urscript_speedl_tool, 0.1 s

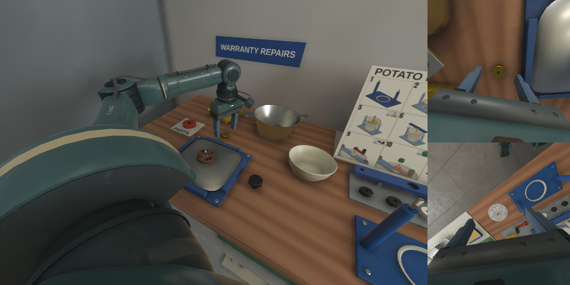R 478 135 -65, 0 100 0, -58 0 82, 110. L 44 357 542, 1 100 1, -78 1 -63, 71. Base. Head 55 38. Camera 1189, 0 61 79, 100 0 0

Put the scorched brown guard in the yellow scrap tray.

speedl(in_tool([0.000, 0.000, 0.000, 0.00, 0.00, 0.00]), a=5) # right
rq_move(0) # right
speedl(in_tool([0.039, 0.079, -0.158, 0.00, 0.01, 0.48]), a=5) # left
rq_move(90) # left
set_base([0.000, 0.000, 0.00])
set_head([0.00, 0.00])
